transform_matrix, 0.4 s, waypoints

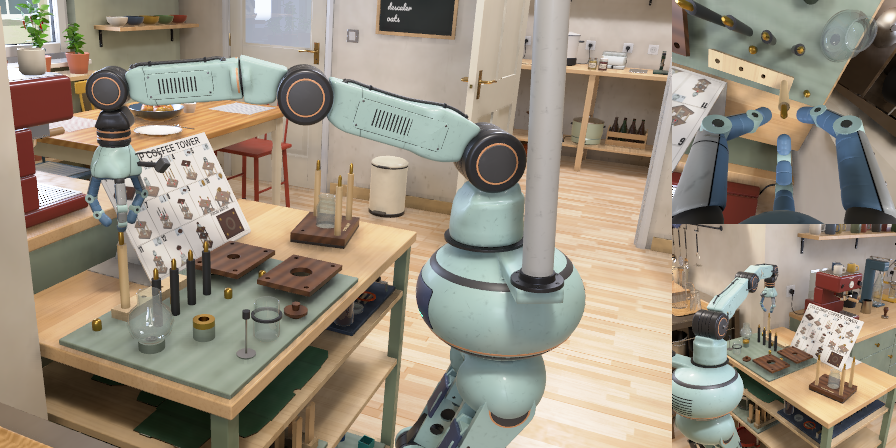R 690 78 216, 0 0 -100, 57 82 0, 34, tips 0 -25 146, 22 13 146, -21 12 146. Base. Camera 262 1290 657, 1 -94 -33, -100 -3 4
matrix: -0.824 0.567 -0.002 0.690 0.567 0.824 -0.002 0.078 0.000 -0.003 -1.000 0.216; gripper: 0.034; thumb: 0.000 -0.025 0.146; index: 0.022 0.013 0.146; middle: -0.021 0.012 0.146
base: 0.000 0.000 0.000

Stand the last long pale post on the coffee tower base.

matrix: -0.823 0.567 -0.002 0.689 0.567 0.823 -0.002 0.075 0.001 -0.003 -1.000 0.143; index: 0.022 0.012 0.146
